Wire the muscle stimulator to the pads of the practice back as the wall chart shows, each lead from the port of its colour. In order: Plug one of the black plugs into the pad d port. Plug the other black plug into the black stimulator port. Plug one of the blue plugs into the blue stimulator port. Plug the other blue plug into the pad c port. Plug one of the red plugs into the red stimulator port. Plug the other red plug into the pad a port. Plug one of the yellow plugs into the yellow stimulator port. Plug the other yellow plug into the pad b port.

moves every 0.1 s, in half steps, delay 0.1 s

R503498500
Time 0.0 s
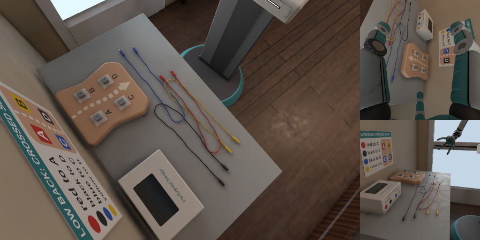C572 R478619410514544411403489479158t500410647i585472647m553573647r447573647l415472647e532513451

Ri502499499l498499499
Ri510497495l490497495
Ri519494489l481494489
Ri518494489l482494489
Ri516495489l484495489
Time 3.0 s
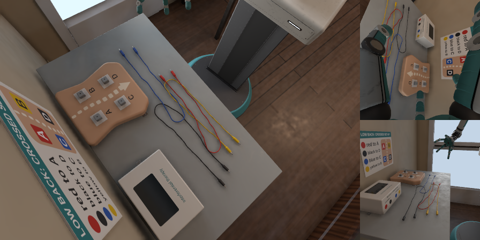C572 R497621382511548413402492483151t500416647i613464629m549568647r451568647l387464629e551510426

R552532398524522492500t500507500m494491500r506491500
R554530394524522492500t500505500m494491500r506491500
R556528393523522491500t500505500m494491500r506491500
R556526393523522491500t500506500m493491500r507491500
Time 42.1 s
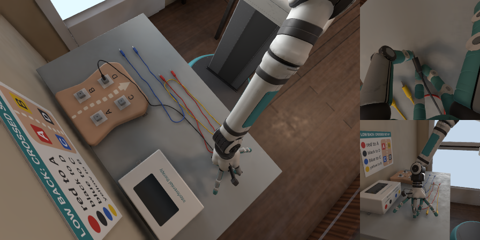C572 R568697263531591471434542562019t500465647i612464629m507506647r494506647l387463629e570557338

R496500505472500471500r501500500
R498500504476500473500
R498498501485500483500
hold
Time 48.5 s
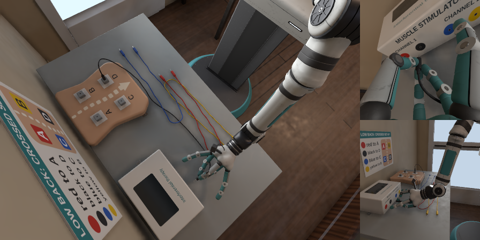C572 R540689253434543439530590531006t500482646i590471645m505505647r493504646l410471644e587567331

hold
R497500500
hold
hold
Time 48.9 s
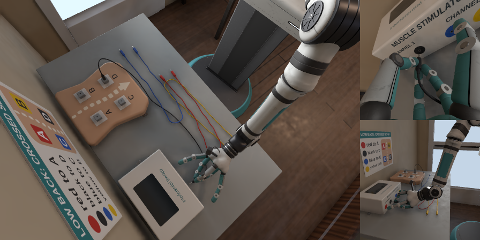C572 R537690251434542438530591530006t500482646i590471645m505505647r493504646l410471644e586570330

R493500500500502500500
R486502498
R486502498
R490500497
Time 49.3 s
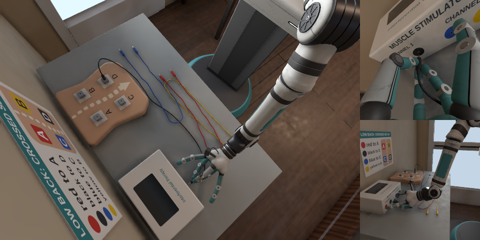C572 R536691250433543439530590530006t500482646i590471645m505505647r493504646l410471644e585571330

R494498499
hold
hold
hold
R498498501497502500500
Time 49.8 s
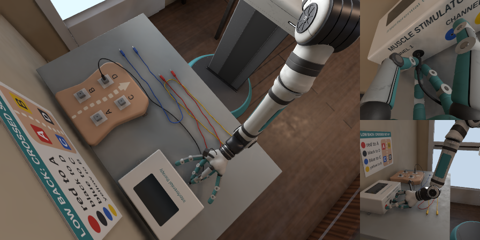C572 R535691249433543439530590530006t500482646i590471645m505505647r493504646l410471644e584572330

hold
R497498500
R496496498
R494498499
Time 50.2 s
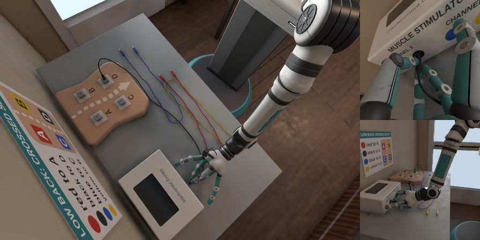C572 R534691249433542439530591529006t500482646i590471645m505505647r493504646l410471644e584573330

R496502501
R494504502
R492504503
R492504503
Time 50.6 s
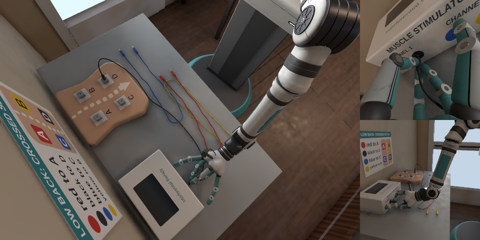C572 R533692249433542439530591529006t500483645i590471645m506505648r493505647l410471644e584574330

R494502502
R493500500
R492500499
R493498497
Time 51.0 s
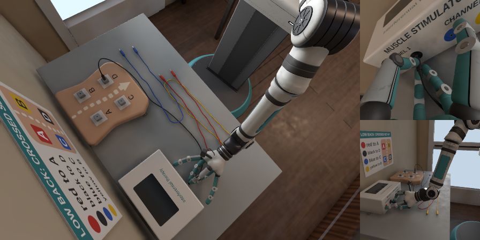C572 R533693249433542439530591529006t500483645i590471645m506506648r493505647l410471644e583574330

R493498497
hold
hold
R498498501m494493496l501500501
R500498503t500502499i505498497m496497497r504499497l495498498
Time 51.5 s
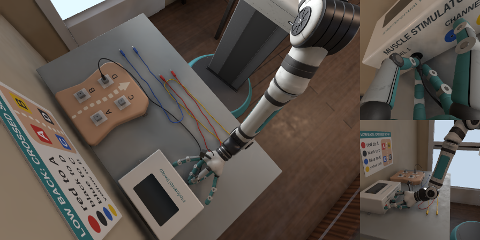C572 R532693248433542439530591529006t500483645i590471645m506506648r493505647l410471644e583575330

Rt500499501i513496492m502504498r499505499l485495491
R500496503t500498502i518494489m506509499r496510500l482494488
R501494504t500497502i516495489m506509498l484495489
Ri512496491m505508499l489497491
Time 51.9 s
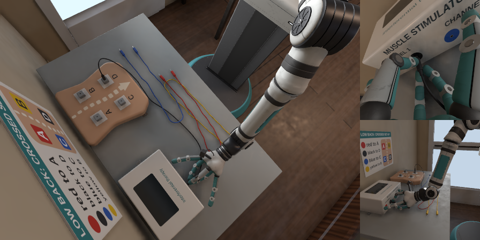C572 R532693249433542439530591529015t500482646i605466636m509511647r491511646l395466636e583574330

R505492506495502504500m502504500
R510492510493504507500
R514492512491506509500l496499497
R514490512491506509500
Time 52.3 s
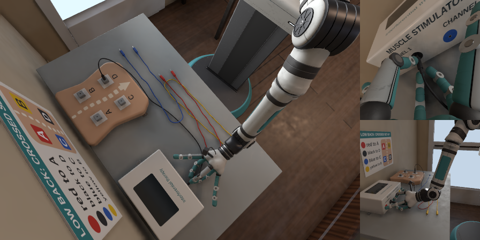C572 R534691250430538439528593525023t500480647i611464631m512516647r489515647l390465632e584575330

R507494510494504505500l498499497
R501498504497502502500l499499499
hold
R501498502
